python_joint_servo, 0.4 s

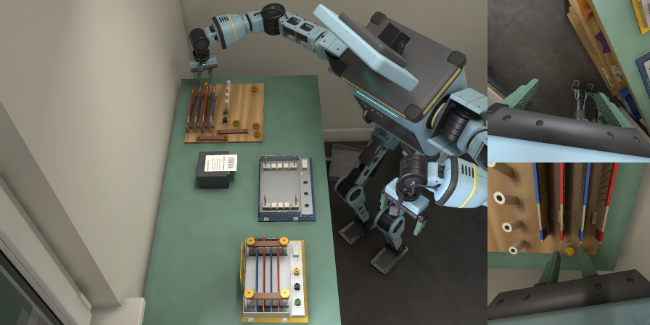R joints 100 91 -75 70 92 -85 -84, 367 -727 49, -1 0 -100, 89 -46 -1, 33. L joints 142 65 -92 118 106 -101 54, 429 317 201, 0 0 -100, 0 -100 0, 110. Torso joints 354. Base. Camera 1243 713 1445, -38 -53 -76, -76 64 -7
right.servo_j([1.739, 1.596, -1.307, 1.216, 1.611, -1.481, -1.471])
right.gripper.move(0.033)
left.servo_j([2.479, 1.140, -1.612, 2.056, 1.850, -1.759, 0.940])
left.gripper.move(0.110)
torso.move(0.354)
base.move(0.000, 0.000, 0.000)

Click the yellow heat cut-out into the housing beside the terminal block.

right.servo_j([1.709, 1.589, -1.328, 1.208, 1.628, -1.432, -1.474])
